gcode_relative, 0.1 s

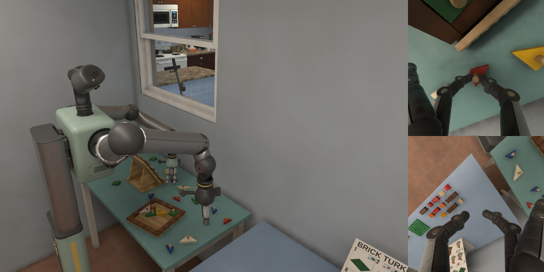R 299 -542 344, 0 -1 -100, 50 87 -1, 24, tips 0 -21 145, 23 103 129, 0 20 147, -23 103 129. L 597 218 33, -5 -6 -100, 61 79 -8, 9, tips 0 14 145, 23 -102 129, 0 -12 148, -23 -102 129. Base. Camera -247 -1268 1091, 54 73 -41, 80 -59 1

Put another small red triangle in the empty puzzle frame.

T1 G91 G1 X0.0 Y0.0 Z0.0 A0.0 B0.0 C0.0 S24.2
T2 G91 G1 X0.4 Y-0.2 Z3.3 A0.0 B0.0 C0.0 S0.0
T2 M100 (index) 0.0 1.0 0.0
T2 M100 (ring) 0.0 2.1 2.1
